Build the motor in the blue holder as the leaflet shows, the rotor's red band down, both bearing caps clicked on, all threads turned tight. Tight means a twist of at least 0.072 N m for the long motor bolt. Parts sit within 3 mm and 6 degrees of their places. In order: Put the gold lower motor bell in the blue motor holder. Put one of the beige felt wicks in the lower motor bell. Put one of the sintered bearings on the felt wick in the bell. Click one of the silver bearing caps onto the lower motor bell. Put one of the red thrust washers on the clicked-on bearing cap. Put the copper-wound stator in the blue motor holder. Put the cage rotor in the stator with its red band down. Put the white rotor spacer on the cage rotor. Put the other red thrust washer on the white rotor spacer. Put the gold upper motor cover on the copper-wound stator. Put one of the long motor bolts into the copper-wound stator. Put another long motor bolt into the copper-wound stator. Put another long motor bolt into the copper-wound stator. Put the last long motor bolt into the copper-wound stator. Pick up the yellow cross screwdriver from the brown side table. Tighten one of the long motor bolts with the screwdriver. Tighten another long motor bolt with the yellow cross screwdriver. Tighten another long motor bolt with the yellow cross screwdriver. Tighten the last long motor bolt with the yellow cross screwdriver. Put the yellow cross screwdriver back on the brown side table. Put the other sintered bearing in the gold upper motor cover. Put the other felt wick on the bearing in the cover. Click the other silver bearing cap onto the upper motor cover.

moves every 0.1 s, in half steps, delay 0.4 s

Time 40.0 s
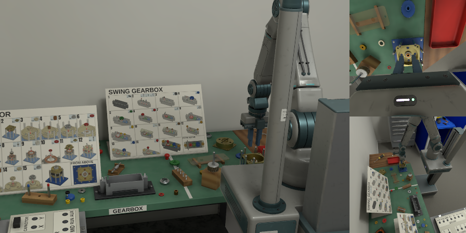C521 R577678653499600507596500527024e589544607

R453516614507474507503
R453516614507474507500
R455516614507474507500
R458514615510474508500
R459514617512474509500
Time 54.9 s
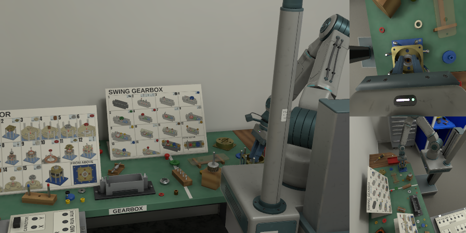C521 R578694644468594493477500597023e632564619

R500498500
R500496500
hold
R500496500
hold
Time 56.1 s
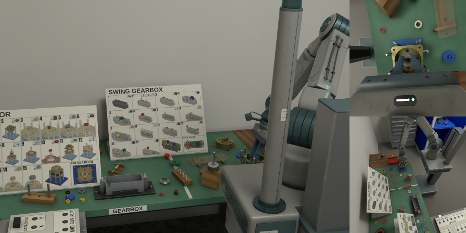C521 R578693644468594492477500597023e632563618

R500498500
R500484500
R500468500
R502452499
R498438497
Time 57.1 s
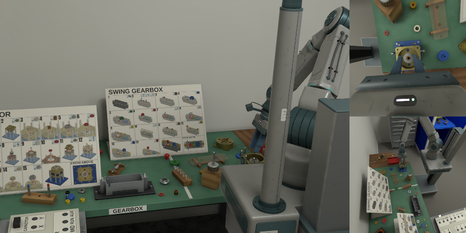C521 R578681644468595492477500597030e633557612

R391500450502500492500
R391510450501500490500
R391512450503500489500
R390512448503498489500
R390512448503498489500
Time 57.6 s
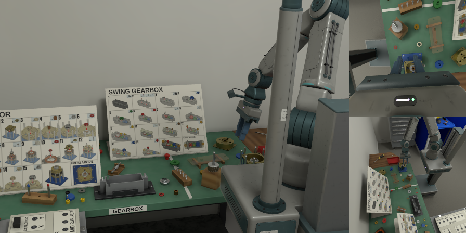C521 R556668633476597494477500597030e612542601

R391512450503500489500
R390512448503500489500
R389512446503500489500
R390518448504500491500
R395532452504500491500
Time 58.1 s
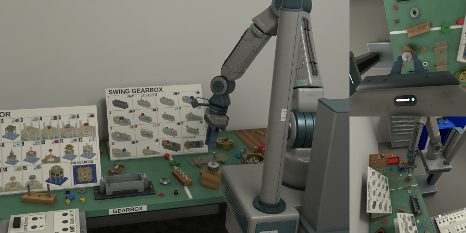C521 R530671621485599496477500597030e588541601

R404552456502498492500
R423576463502500492500
R445592473503500493500
R469592484502500496500
R486580492501500497500
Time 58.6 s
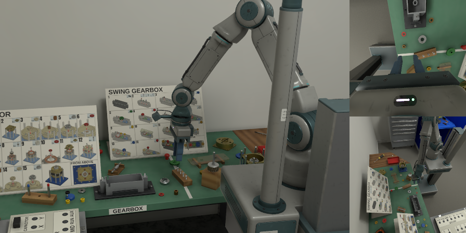C521 R498678606496600499477500597030e554550598

R496558498
R500538500
R502518499
R501506502
R500500500
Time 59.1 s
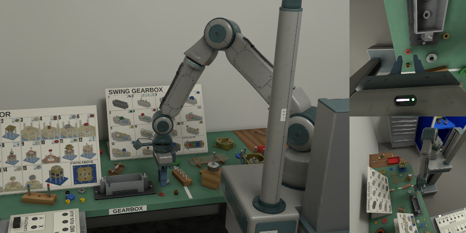C521 R490700601500600501477500597030e534566598

hold
hold
hold
hold
hold
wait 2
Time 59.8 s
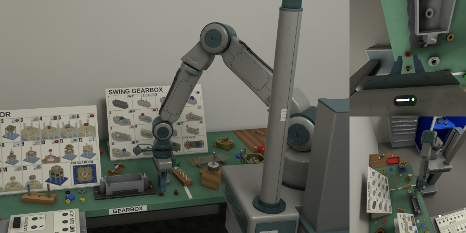C521 R490703601500600501477499597030e533567598

hold
R500512500
R498526501
R498530501
R498524501502500499500
R500514500
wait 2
R500500500500500500483
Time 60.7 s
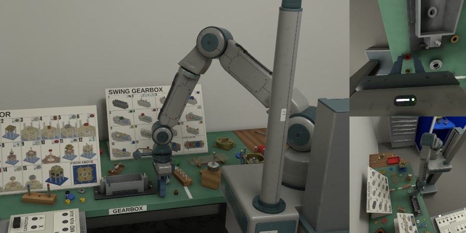C521 R490708601500600501477499597030e531570598

R500500500
hold
hold
R502500499500500500493
R500500500500500500504
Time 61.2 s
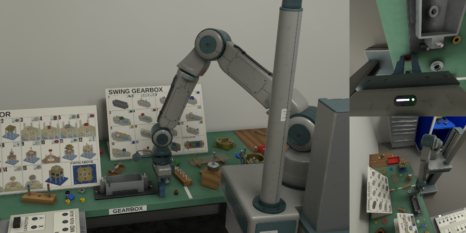C521 R490709601500600501477499597018e529572598

R500500500
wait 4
R500484500
R501466502
R504442502
R509424504499500498500
R522404510
R539394518501500497500
R560400529501500497500
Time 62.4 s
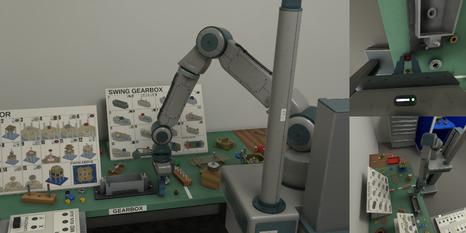C521 R490704601500600501477499597018e533567597

R579416536500500496500
R596438544500500496500
R605458548501500494500
R611474551501500494500
R612484553
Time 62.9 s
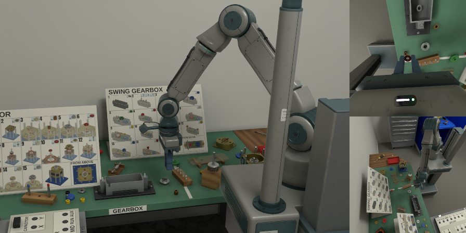C521 R498681605501600502477499597018e549552596

R614490552500500496500
R614490552501500494500
R614490552501500494500
R614490552501500494500
R614490555
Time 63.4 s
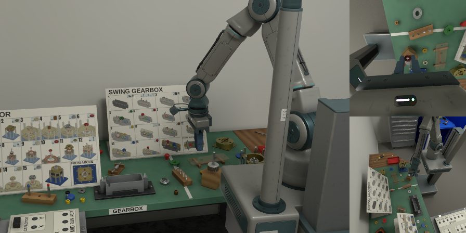C521 R529669620505600502477499597018e574540595

R612494553501500497500
R609510550502500496500
R602532547501500494500
R576562535
R546584521
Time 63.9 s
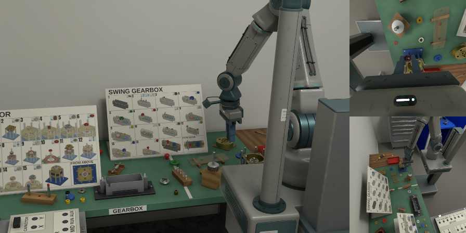C521 R556667633509600503477499597018e586537594

R520584509
R504572502502500499500
R500552500
R498536501
R500518500
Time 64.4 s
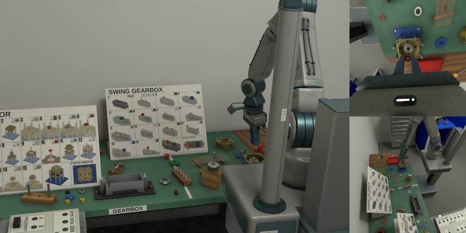C521 R580681644512599503477500597018e591546609

hold
hold
hold
hold
hold
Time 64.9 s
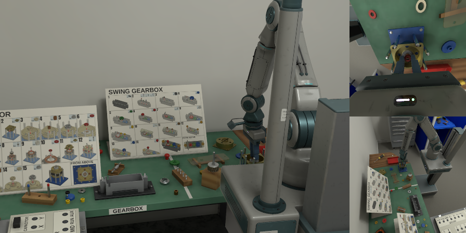C521 R580692645512599504477499597018e586551615

R500500500
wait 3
R500502500
R499504503
R499504503
hold
R499502498
R499502498500502500500
R499502498499502503500
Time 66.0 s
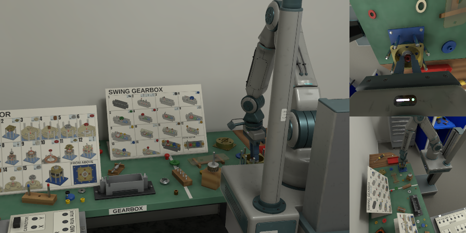C521 R580692645512599504477499597018e585551616

R500502500498500508500
R500502500496500517500
R501502502495500519500
hold
R500500500500500504510
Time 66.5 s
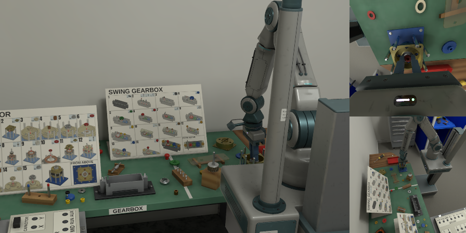C521 R579693645511599503478499597018e586552616

R497500499500500500507
R500500500
hold
hold
hold
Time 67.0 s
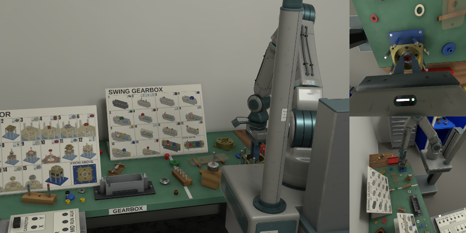C521 R579693645500600501478499597028e597552618

R500484500
R500466500
R500450500
R502436499
R502420499
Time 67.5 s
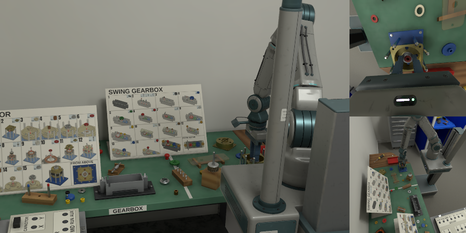C521 R580693645501600501478500597025e597552618

R500408500
R500410500
R500426500
R500470500
R498510501
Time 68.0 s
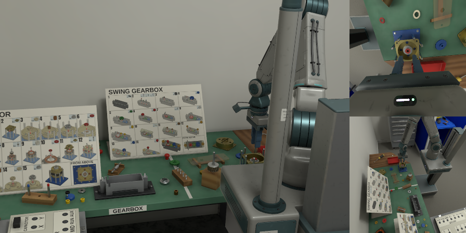C521 R580673645501600501478499597025e604541602

R501520502
hold
hold
hold
hold
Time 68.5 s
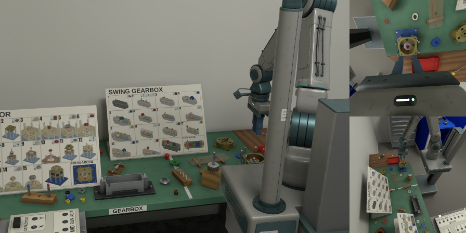C521 R580666645501600501478500597025e605538597

B499500505
B499500513
B498500524
R497500499 B497500533
B497500542
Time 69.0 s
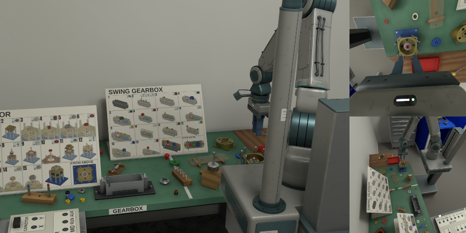C521 R580666645501600501478500597025e605538597

R499498498500498500500 B496500550
R498500501 B495500557
B495500563
B495500569
B494500575
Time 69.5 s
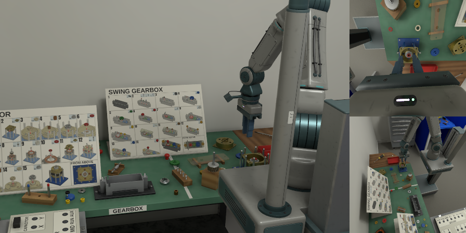C521 R568666640501600501467499594025e600538596

B493499579
B493499582
B493499583
R500500500 B494499583
B494499583
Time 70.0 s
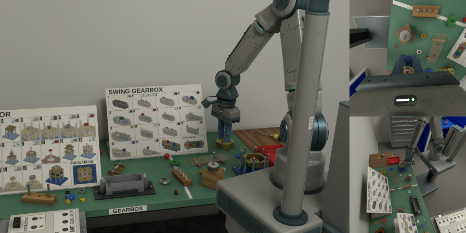C521 R544666627500600501444500583025e586538592

B493499581
B493499578
B494499574
B495499570
B495499564
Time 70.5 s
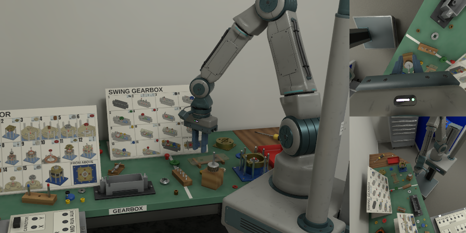C521 R519666600500600501420500560025e569538580

B495499557
B496500549
R501500502 B497500541
B498500532
B498500524
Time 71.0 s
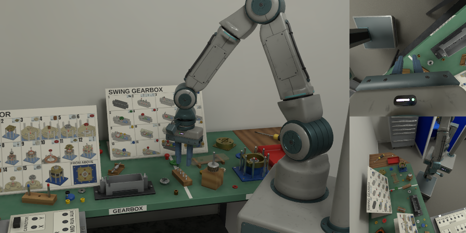C521 R507666577500600501408500539025e562538570

B499500514
R499500503 B500500506
R499500503 B507500502
B517500503
B530500506
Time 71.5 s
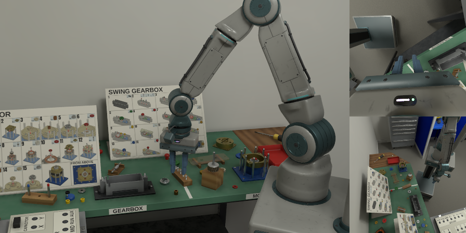C521 R504666563500600501404500527025e558538563

B540500511
B550501514
B557501515
B562501515
B565501514
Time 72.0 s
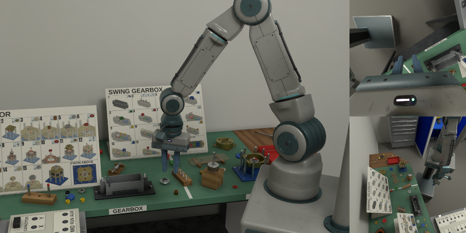C521 R492666566500600501403499526025e547538565

B566501515
B565501514
B562501513
B557501512
B549500510
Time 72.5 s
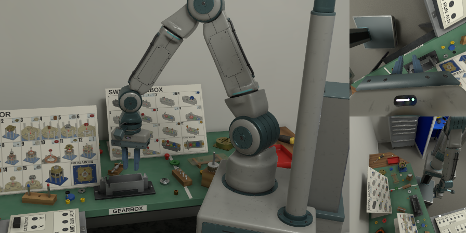C521 R462666569500600501402500521025e520538571

B540500508
B529500507
B518500506
B507500501
B501500494
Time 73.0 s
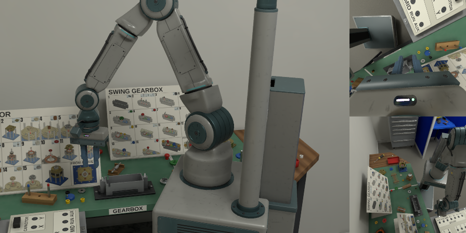C521 R430666572500600501401500516025e484538577

B500500485
B501500475
R499500503500502500500 B502500466
B502500459
B503500452
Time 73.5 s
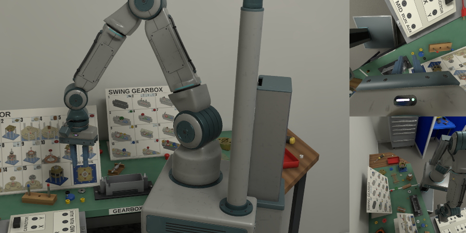C521 R425666573500600501401500516025e479538578

B503500445
B504500439
R501500502 B504500433
B504500428
B504500423
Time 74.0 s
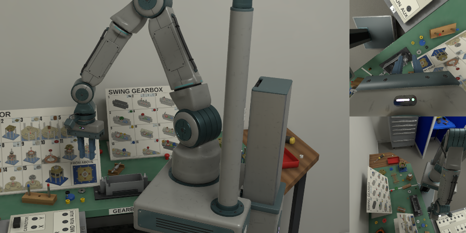C521 R429666588500600501405499530025e482538584

B504500420
B504500418
B505500416
B505500416
B505500416
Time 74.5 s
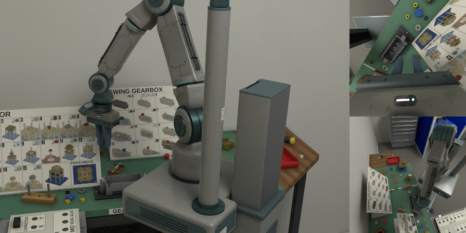C521 R442666617500600501418500557025e493538599

B504500418
B504500420
B504500424
B505500428
B504500434
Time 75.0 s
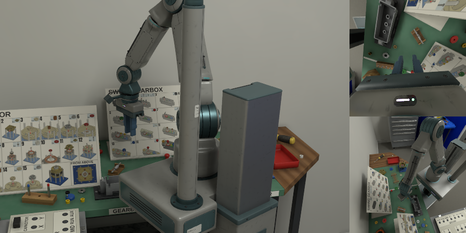C521 R462666640500600501436500577025e504538608

B503500440
B503500447
B503500454
B503500462
B502500471
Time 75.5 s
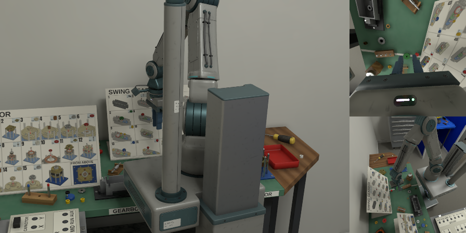C521 R486666656501600501459500591025e519538614

R499500498 B501500480
R497500499 B500500489
R497500499
hold
hold
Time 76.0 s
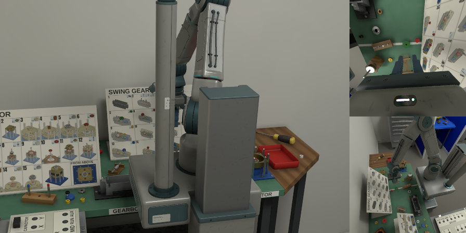C521 R501666662501600501473500596025e528538615

hold
R500484500 B500500500
R496466500500502500505
R477450500500506500500
R453448503500510500508
R415464508500514500500
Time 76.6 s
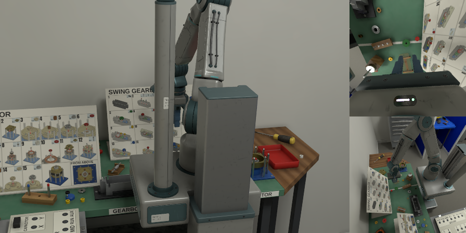C521 R502666662501600501474500597025e529538614

R388484508500518500510
R374496509500522500500
R372496513500524500512
R371496516500526500500
R374496521500528500512
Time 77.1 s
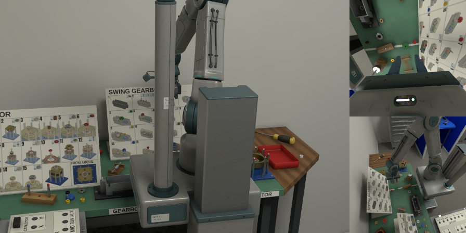C521 R492655663501600501481499598038e525535609

R376496527500530500500
R376496532501530502513
R378496538501530502500
R379498544500532500511
R380500546500532500500
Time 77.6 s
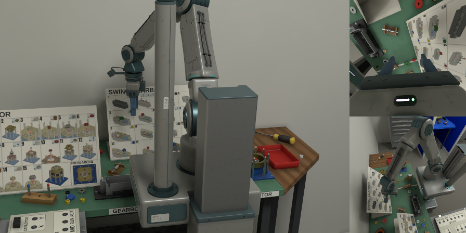C521 R454654667501600500507499600072e505544622

R380504546501530502500
R385520545501528502500
R389540545501526502500
R405568540501524502500
R426592532501524502500
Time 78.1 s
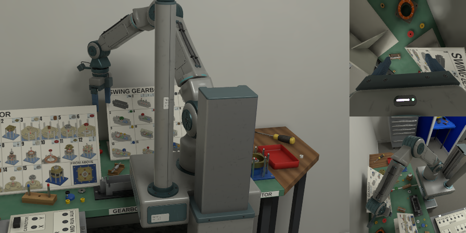C521 R421653677502600500535500594096e483560632

R450610522501520502500
R472618515503516501500
R489608509503512501500
R498588504
R501562502
